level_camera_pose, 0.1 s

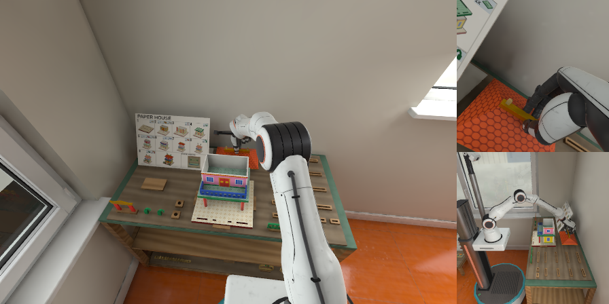R 49 752 797, 0 100 0, 10 0 99, 8, tips 21 49 176, 33 78 178, 9 79 178, -14 59 81, -30 59 74. Base. Camera 1615, 0 70 72, 100 0 0
R512688449500600500510500599008t500500500i500500500m500500500r500500500l500500500 B500500500

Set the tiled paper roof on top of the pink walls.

R513680449500600500512500599000t503526490i497486495m499487494r499501499l500501498
